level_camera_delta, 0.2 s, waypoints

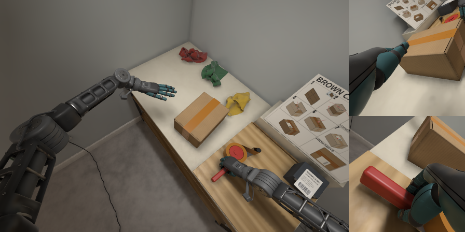R 261 759 93, 0 100 -2, -60 2 80, 16, tips 16 31 124, 21 62 125, 4 62 125, -12 62 122. L -91 637 442, 27 96 1, -96 27 -6, 28, tips 56 -104 75, 26 -141 100, 4 -153 102, -18 -144 98. Base. Head 10 62. Camera 1597, 0 88 47, 100 0 0

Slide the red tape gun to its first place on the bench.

R532499521500500500485t502529488i499481493m501491496r500495498 L500500500500500500501t499500500i501497496m500500500r500500499 B500500500
